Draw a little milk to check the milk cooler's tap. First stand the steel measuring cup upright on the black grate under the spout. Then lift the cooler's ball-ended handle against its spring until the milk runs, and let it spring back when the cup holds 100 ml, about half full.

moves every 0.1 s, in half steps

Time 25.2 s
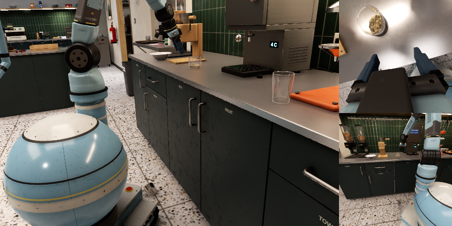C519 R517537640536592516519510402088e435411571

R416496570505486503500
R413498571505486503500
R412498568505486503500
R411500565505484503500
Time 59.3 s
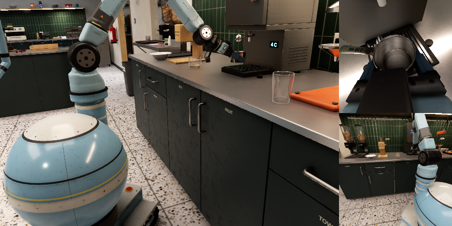C519 R593546593583555509511500401079e468431595

R580518506503500499500
R560522505
R534524504
R511524501500500500515
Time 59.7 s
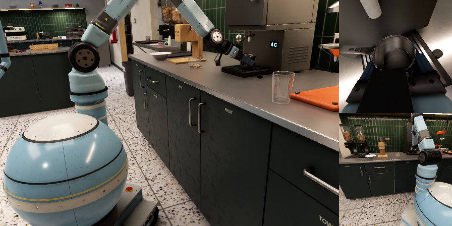C519 R604552594583555509511501401079e478439595

R500514500
hold
hold
hold
hold
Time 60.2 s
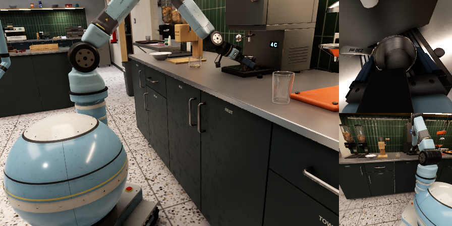C519 R604553594583555509511501401094e479440596

R484486496
R466474492
R445460486
R432452479499500502477
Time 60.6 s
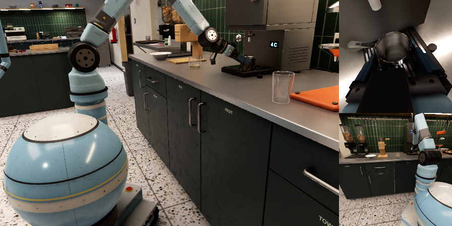C519 R596547592583555509511500401094e473435595

R421444470496496507500
R423446466496494513500
R444458470497494514500e445454439
R467476481498494513500e467474450
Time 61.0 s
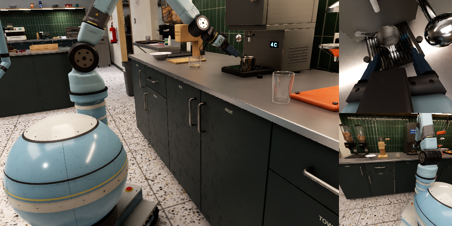C519 R582538586578562511515499401071e459422584

R479486485498494513500e480482450
R479484485498494513500
R479484483497494510500
R479484483497494510500
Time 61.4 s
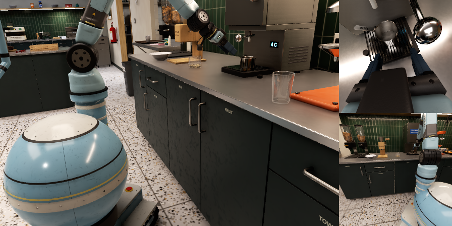C519 R577535583572568513519498402071e455419573

R482490487499494511500
R488490487498496508500
R491488491498496508500
R490490493498496508500
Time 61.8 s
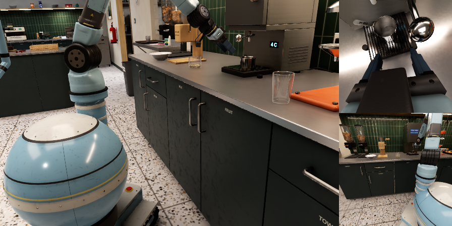C519 R575533580567573514522498403071e453418558

R491490487498496508500
R491488491498496508500
R492490489498496508500
R489490490499496506500
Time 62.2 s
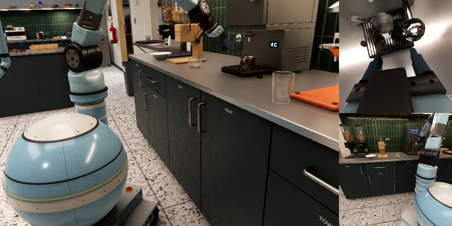C519 R573531578563577514525498403071e452419543

R488488487497494510500e495510448
R487482480496492516500e496516431
R486480470496490522500e497522425
R498474468495488524500e509528428
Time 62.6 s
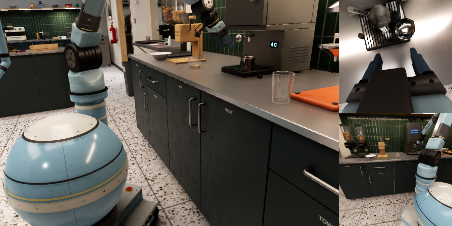C519 R570528573551584515531498405071e450422530

R523468467496488522500
R546474476499492515500
R556486495499496506500
R555496510
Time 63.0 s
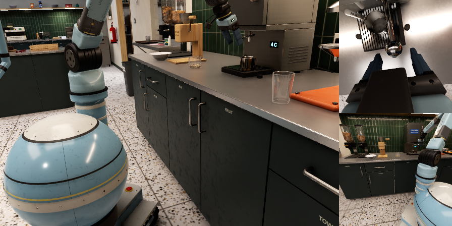C519 R580523570542589516537500407071e458430520

R547498514
R530500511
hold
R502496501
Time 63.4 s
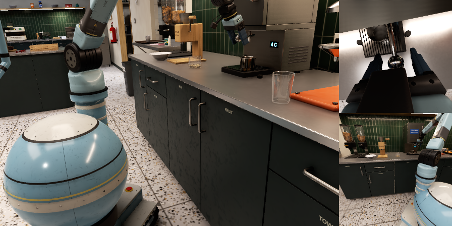C519 R585524572542589516536499407071e464433522

hold
R500498500500500500460
R498498499500500500460
R498498499500500500460
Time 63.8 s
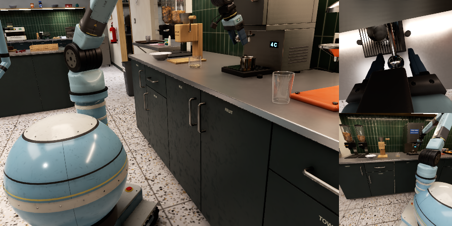C519 R585524572542589516536499407056e464433522

R500496500500500500460
R500496500500500500460
R500498500500500500460
R498498499500500500464
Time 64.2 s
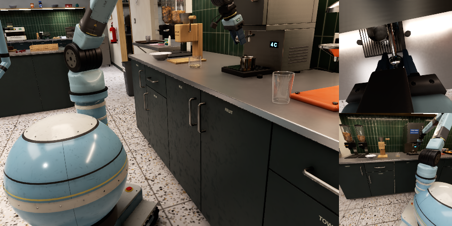C519 R585524572542589516536499407036e464433522

hold
hold
R498492499
R498482499
R498470499
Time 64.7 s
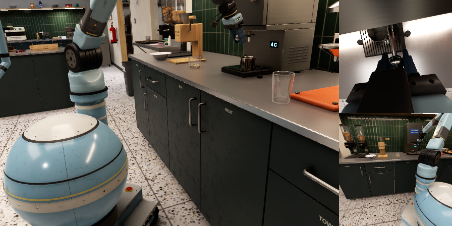C519 R585522572542589516536499407036e464433522

R500464500
R503466499
R504470500e496498496
R503478499
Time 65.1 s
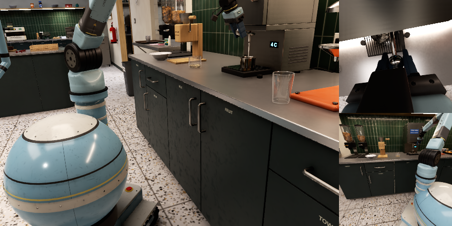C519 R586516572542589516536499407036e462432522

hold
hold
hold
hold
